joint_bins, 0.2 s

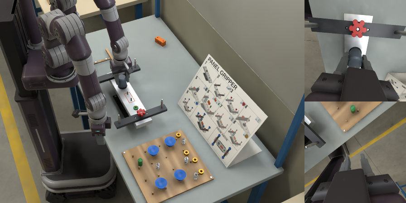R joints 60 11 41 109 1 19 -55, 211 -449 165, 1 0 -100, -10 -100 0, 33. L joints -46 31 36 96 0 18 150, 308 -68 106, 0 0 -100, 97 24 0, 40. Torso joints 815. Base. Camera 321 -1416 1448, 7 66 -74, 100 -10 0

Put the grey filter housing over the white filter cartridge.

128 128 128 128 128 128 128 89 129 128 129 128 132 126 112 82 128 128 128 128
